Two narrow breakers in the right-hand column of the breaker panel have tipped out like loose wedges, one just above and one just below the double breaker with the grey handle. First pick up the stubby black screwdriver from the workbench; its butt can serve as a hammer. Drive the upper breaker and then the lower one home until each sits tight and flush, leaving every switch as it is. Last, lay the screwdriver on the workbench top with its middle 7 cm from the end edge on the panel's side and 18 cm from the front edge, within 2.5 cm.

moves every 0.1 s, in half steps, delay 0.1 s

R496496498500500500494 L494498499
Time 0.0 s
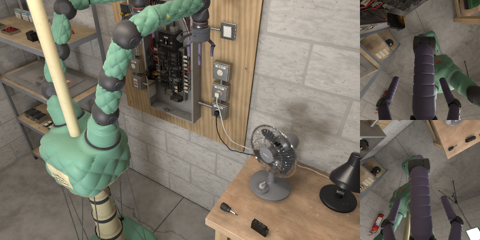C536 R521641560500600500582500443102e453590505 L449645633500600500582500443102e368593600

R497514490500498500500
R504540475499492498489
R508572457496486498500
R515594442495482496485 L496496498
R518610433495480496500
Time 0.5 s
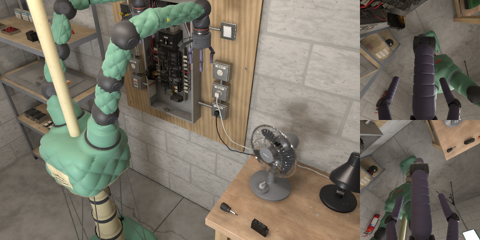C536 R523651554501600498586499448085e452590502 L449645633500600500582500443102e368593600

R518616430495476496494
R520618429493474497500
R520618429492472496495
R518620430492472496500
R518620430492472496495
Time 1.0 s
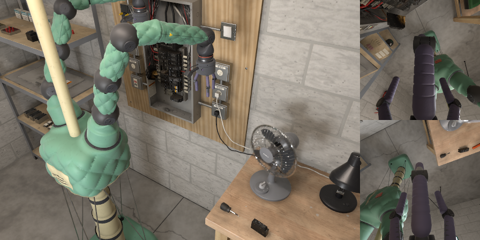C536 R528676540503600495594495465074e453592500 L449645633500600500582500443102e368593600

R520618429492472496500
R520618429491470494494
R520618429491468494500
R518620430491468494495
R520620429492468496500
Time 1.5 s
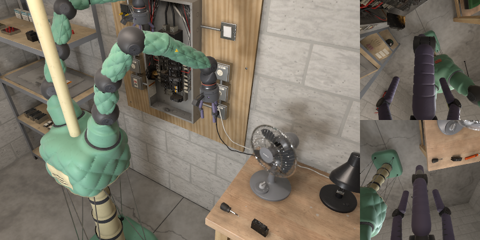C536 R533702525507599490599491486057e459595501 L449645633500600500582500443102e368593600

R520620429492470496495
R520620429491470494500
R521618430493470493496
R521620430493468493500
R521618430492468496500
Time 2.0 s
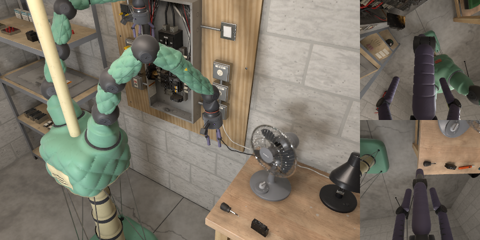C536 R538728511513598487599488509048e471604500 L449645633500600500582500443102e368593600

R521620430492470496500
R521620430492472496500
R523620429493472493500
R523618429493474493500
R521618430494476495500
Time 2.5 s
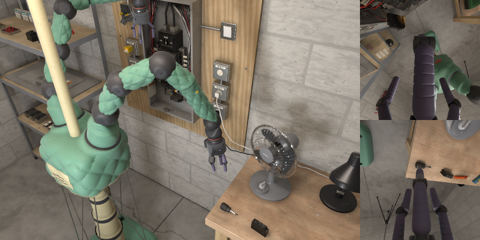C536 R542751498518597486595487528048e483616498 L449645633500600500582500443102e368593600

R521614433494478495500
R520604439495480496500
R517586448495484496500
R512560462496488498500
hold
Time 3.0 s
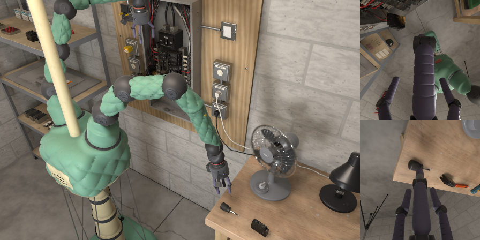C536 R546773485521597485590487542048e492635492 L449645633500600500582500443102e368593600

hold
R499498498499500498500
hold
hold
hold
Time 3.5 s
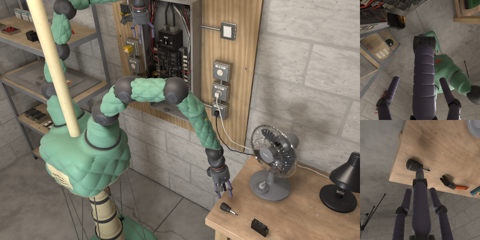C536 R547776484522596485589486544048e494639491 L449645633500600500582500443102e368593601

hold
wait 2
R496494501
hold
R494494499
hold
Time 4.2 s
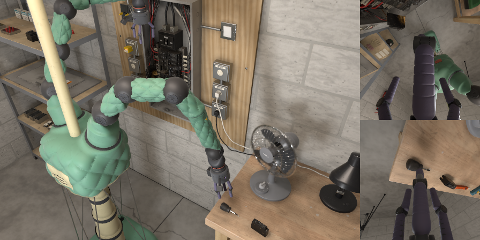C536 R547776484522596485589486544048e493639491 L449645633500600500582500443102e368593600

hold
R505520494
R513548488
R522578482
R525592480
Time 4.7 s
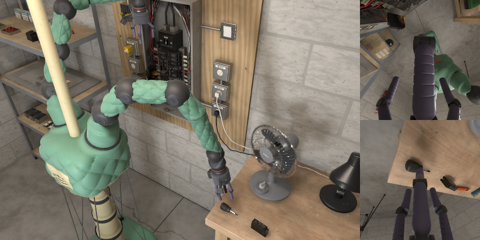C536 R549782482522596485589487544048e496645490 L449645633500600500582500443102e368593600

R523590481
R518580484
R513560488
R509542491
R504522495
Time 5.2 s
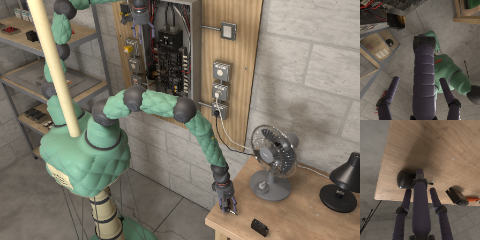C536 R554798479522596485589487544048e501661489 L449645633500600500582500443102e367593600

hold
R499500498
R497498500499500498460
R497498500500500500460
R497496500500500500460
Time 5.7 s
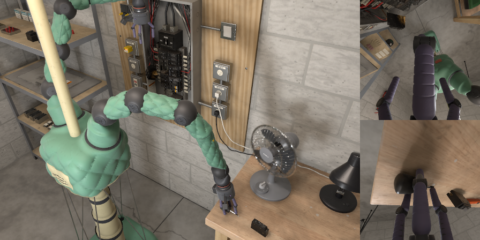C536 R554800479522596484589486544048e501663489 L449645633500600500582500443102e368593601

hold
R496496501500500500461
hold
hold
hold
hold
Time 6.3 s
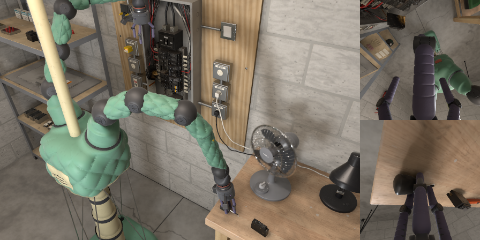C536 R554800479522596484589487544032e501662489 L449645633500600500582500443102e368593600

hold
R489468505 L479498495
R481436511 L460498492
R472400526502504499500 L438496486
R458384540504510502500 L424496483
R447386563506518505500 L423496482
R443394581509524509500 L428498483
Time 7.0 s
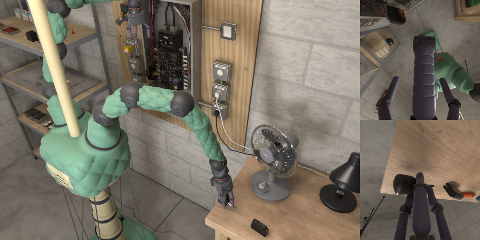C536 R550785483522596485590486541032e496645491 L440645630500600500582500443102e356590598

R439406596510528510500 L442498485
R436412603511530509500 L455498488
R434418607513532511500 L468496493
R432422611514534512500
R433428615514536512500 L489496498
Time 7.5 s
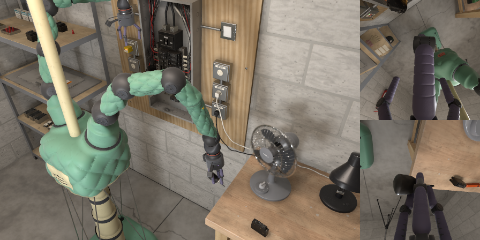C536 R538766503513598488597489521032e489627500 L430645628500600500582500443102e348588596

R432430618514536512500
R434434620514536512500
R432434621515538514500
R432434621515540514500
R429434620517540513500
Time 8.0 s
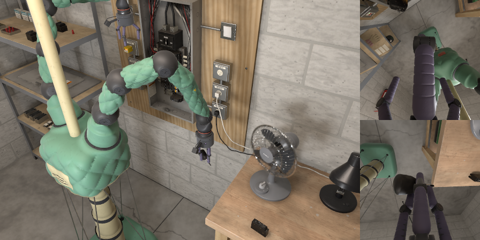C536 R524753527503600495600497495032e482616507 L430645628500600500582500443102e348588596

R432434621517540513500
R432434621517540513500
R432436621516542515500
R433436622516542515500
R433434622518542514500
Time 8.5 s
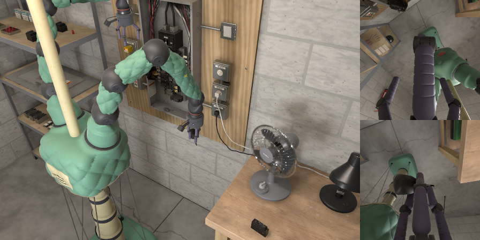C536 R511740551494600505594507466032e475608513 L430645628500600500582500443102e348588596

R433434622517540513500
R432434621517540513500
R433434622517540513500
R435434621515540514500
R435434621515540514500
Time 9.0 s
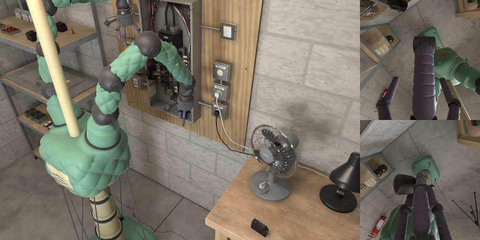C536 R498727576489598518579520443032e468603517 L430645628500600500582500443102e348588596

R435432621517538513500
R433432622517538513500
R433432622515536511500
R433432622514536512500
R435434621513534511500
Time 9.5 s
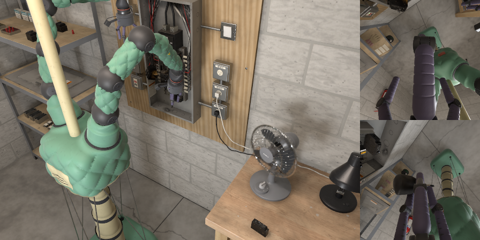C536 R485714601488594531560532426032e462600522 L430645628500600500582500443102e348588596

R435434621513532511500
R437434617513530511500
R439438611511526509500
R448446595510520507500
R456456576
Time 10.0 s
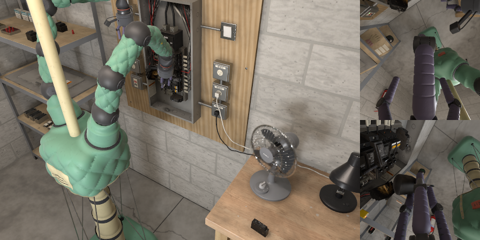C536 R472702624489591540540541418032e458599530 L430645628500600500582500443102e348588596

R472470550
R485482523503502500500 L498498497
R493492507
hold
hold
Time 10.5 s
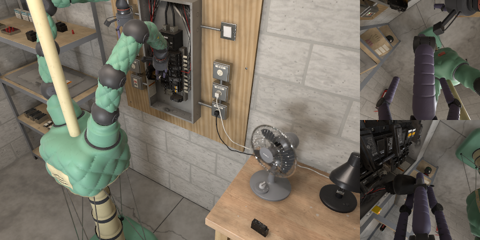C536 R468698632489590542537543417032e457599533 L429645628500600500582500443102e348588596

hold
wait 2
R500498497 L496494498
L495494496
hold
hold
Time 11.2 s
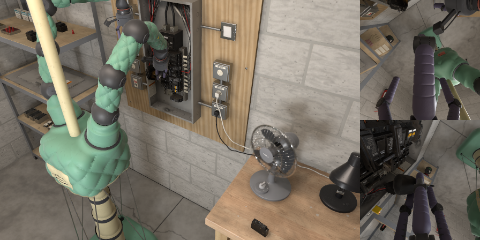C536 R468698632489590542536543418032e457599533 L429644628500600500582500443102e348588595

hold
hold
R506496518
R515498538
R518498556
R516498560
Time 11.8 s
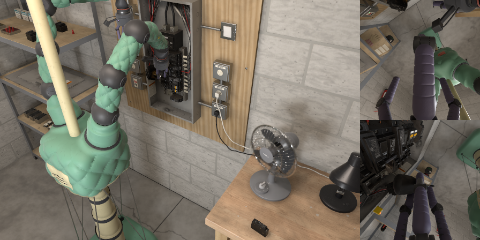C536 R470698636489590542537543417032e458600537 L429644628500600500582500443102e348588595

R505496558
R496496552
R490496541
R493494535
hold
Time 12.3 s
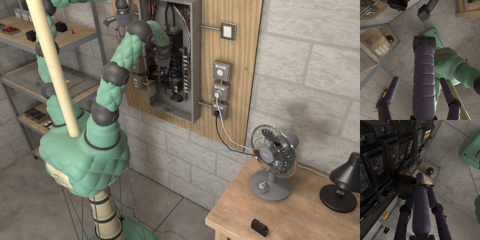C536 R470698646490590542536543417032e459604546 L429644627500600500582500443102e348588595

R497496507
R492496481
R486500463
R481518437
R484540423
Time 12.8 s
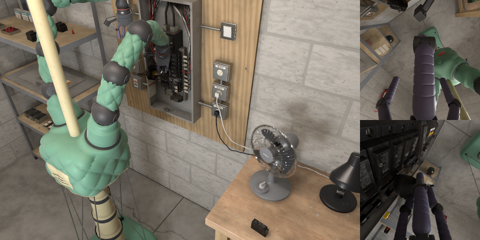C536 R469699646490590543536543418032e458602542 L429645628500600500582500443102e348588595

R492562427e514496478
R499578441
R506580461
R506572478
R505546489
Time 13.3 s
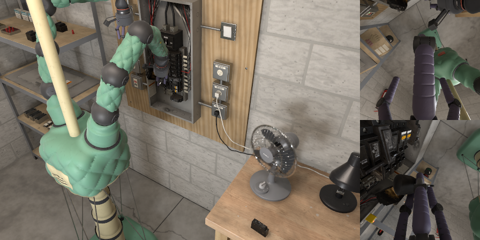C536 R468713633489590543536543418032e462604541 L429644628500600500582500443102e348588595

hold
hold
hold
hold
hold
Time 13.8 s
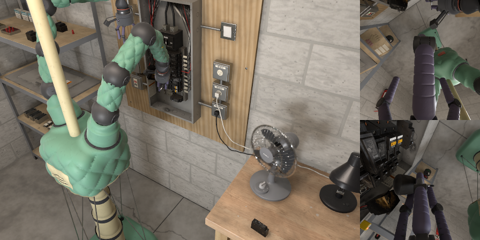C536 R469717632490590542536543418032e463605542 L429644628500600500582500443102e348588595

R505498516
R509498536
R513496552
R512496561
R505496558
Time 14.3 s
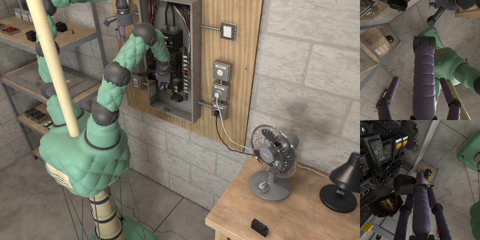C536 R470717639489590542536543417032e464607547 L429644628500600500582500443102e348588595

R496496552
R490494541
R491494536
hold
R495498506
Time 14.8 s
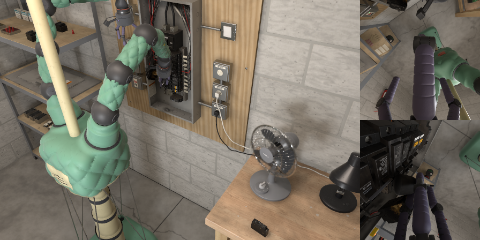C536 R470717648490590542536543417032e463610553 L429644628500600500582500443102e348588595

R491498484
R485500462
R480508435
R485512417
R496520409
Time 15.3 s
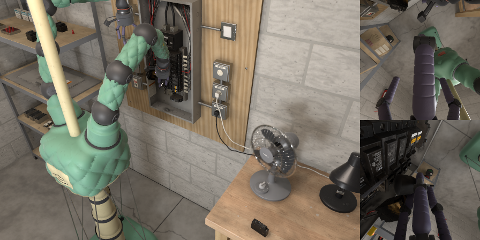C536 R468718642490590543537543418032e463607548 L429645628500600500582500443102e348588595

R506524412
R510518439
R505508466
hold
hold
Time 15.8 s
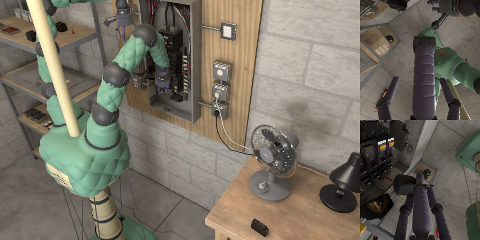C536 R469722629489590543536543418032e464606541 L429644628500600500582500443102e348588595

R496496498
hold
hold
R517508473499496498500
R536520447496492498500
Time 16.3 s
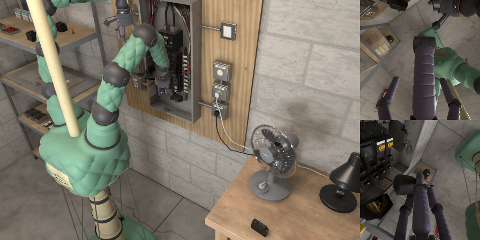C536 R469722629490590542537543418032e464606541 L429644628500600500582500443102e348588595

R556534417492486496500
R566540400491480494500
R574544390490476493500
R575546389487474492500
R575546389486472491500
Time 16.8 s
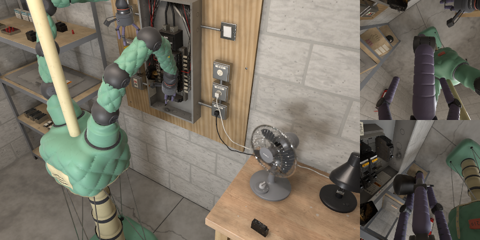C536 R481730611487592537548538421032e471608533 L429644628500600500582500443102e348588595

R575546389485470489500
R577546388483470490500
R576546386483468490500
R576546386483468490500
R576546386482466488500
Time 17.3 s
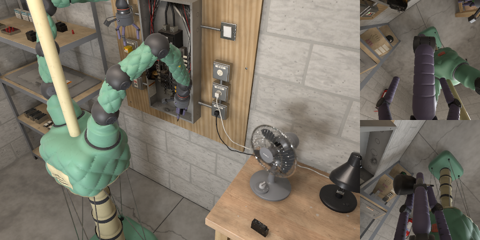C536 R498740589487596524566527430032e479613527 L429644628500600500582500443102e348588595

R577546388482466488500
R577546388482466488500
R578546389482466488500
R577546388482464488500
R577546388481464487500
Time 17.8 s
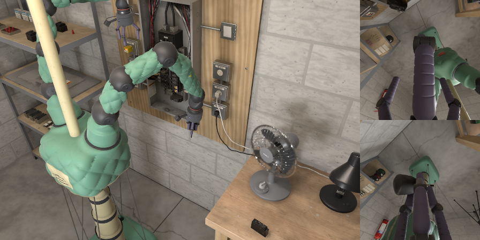C536 R514751566490599510583514446032e486620522 L429644628500600500582500443102e348588595

R577546388481464487500
R578544389482464488500
R578544389483466487500
R580544388483466487500
R578546389483466487500
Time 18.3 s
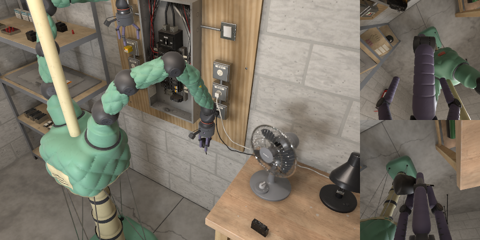C536 R530761543496600496594502467032e493628516 L429644628500600500582500443102e348588595

R579548391482466488500
R579550391483468487500
R577552392485468489500
R576554393485470489500
R575558396486472491500
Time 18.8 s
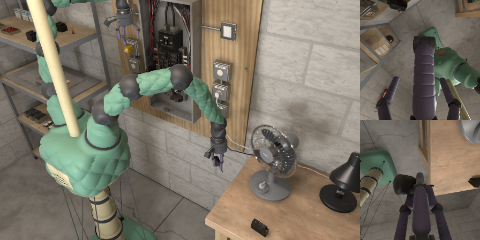C536 R547772520506599486599493490032e499640509 L429644628500600500582500443102e348588595

R573566400486474491500
R566576408489474491500
R559584418489478491500
R543586440493484493500
R528580460
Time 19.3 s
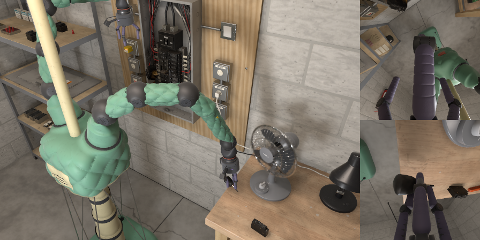C536 R561788501514597479599488509032e505658503 L429644628500600500582500443102e347588595

R516564478
R509546489
R504524495
hold
hold
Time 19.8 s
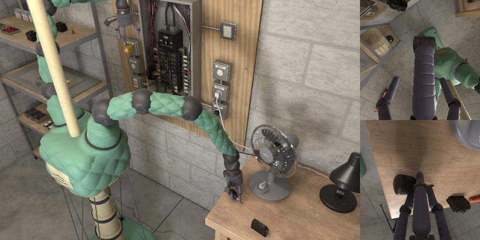C536 R565800496516596478598487512032e507667502 L429644628500600500582500443102e347588596

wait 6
R496496501500500500524
hold
hold
hold
hold
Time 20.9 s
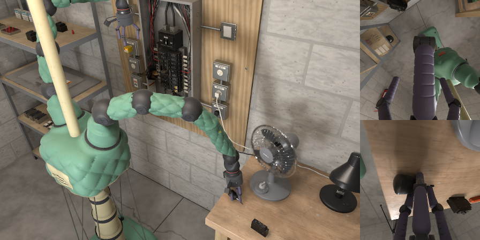C536 R565800496516596478598487511044e507668502 L429644628500600500582500443102e347588596

hold
R495484504
R491460509
R488430514499500498508
R484404522
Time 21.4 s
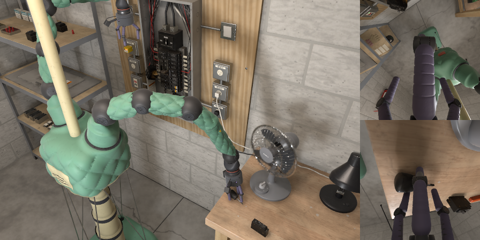C536 R564797497516596478598487512056e506663502 L430644628500600500582500443102e347588596

R479388525500500500524
R477382526
R479388522501500502524
R481404521
R486430515
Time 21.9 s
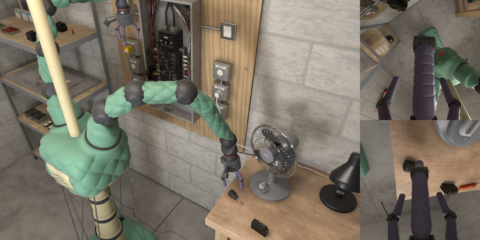C536 R561775502516596478598486512090e501643504 L429644628500600500582500443102e348588596

R490458510
hold
hold
hold
hold
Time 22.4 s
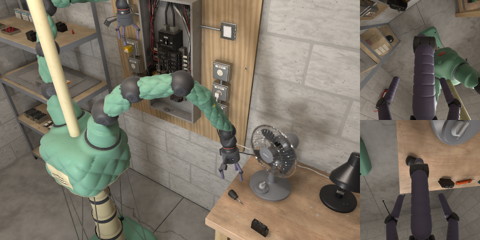C536 R559768504516596478598487512090e499639504 L429644628500600500582500443102e348588596

hold
hold
hold
hold
hold
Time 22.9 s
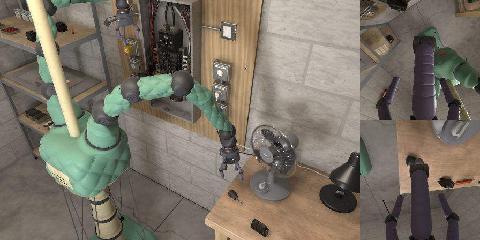C536 R559768504516596478598487512090e499639504 L429644628500600500582500443102e348588595

hold
hold
hold
hold
hold
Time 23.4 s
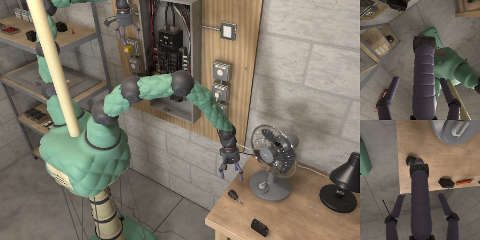C536 R559768504516596478598487512090e499639504 L429644628500600500582500443102e348588595

done
